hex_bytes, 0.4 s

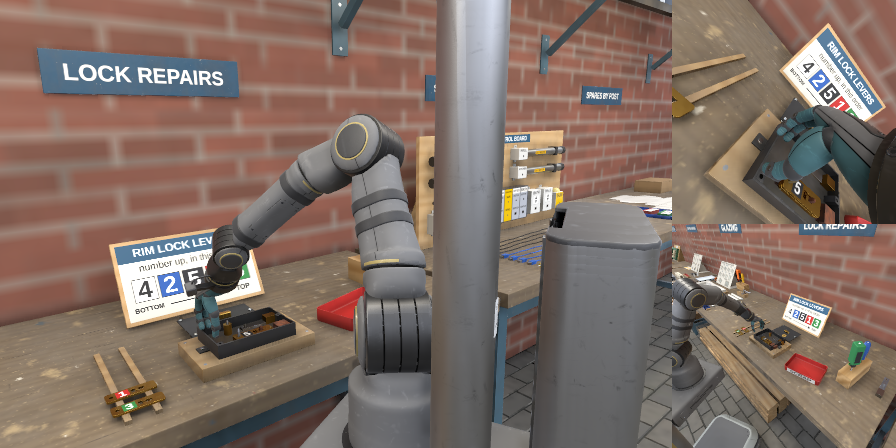R -267 387 870, 0 100 0, -60 0 80, 42, tips 13 12 104, 20 66 105, 6 67 105. Base. Camera 1352, -1 20 98, 100 3 0

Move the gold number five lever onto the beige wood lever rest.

4AE81F8578008008007447FE7F280080080C80080180F800800800800
